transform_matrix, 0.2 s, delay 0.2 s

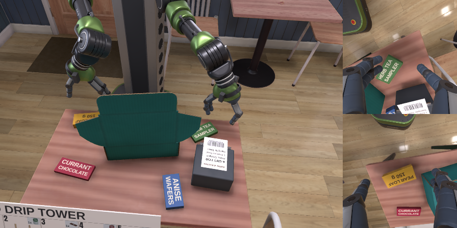R 532 121 102, 0 1 -100, -22 98 1, 126, tips 0 -74 146, 12 74 147, -12 74 147. L 413 580 74, 0 0 -100, 26 97 0, 73, tips 0 45 146, 12 -44 147, -12 -44 147. Base. Camera 1038 618 742, -63 -22 -74, -36 93 2
right matrix: -0.976 -0.217 0.001 0.532 -0.217 0.976 0.006 0.121 -0.003 0.006 -1.000 0.102; gripper: 0.126; thumb: 0.000 -0.074 0.146; index: 0.012 0.074 0.147; middle: -0.012 0.074 0.147
left matrix: -0.965 0.261 -0.005 0.413 0.261 0.965 0.002 0.580 0.005 0.000 -1.000 0.074; gripper: 0.073; thumb: 0.000 0.045 0.146; index: 0.012 -0.044 0.147; middle: -0.012 -0.044 0.147
base: 0.000 0.000 0.000

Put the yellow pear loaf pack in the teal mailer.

right matrix: -0.881 -0.473 0.001 0.538 -0.473 0.881 -0.002 0.121 0.000 -0.003 -1.000 0.100
left matrix: -0.815 0.579 -0.001 0.444 0.579 0.815 -0.003 0.549 -0.001 -0.003 -1.000 0.059; thumb: 0.000 0.046 0.146; index: 0.012 -0.045 0.147; middle: -0.012 -0.045 0.147
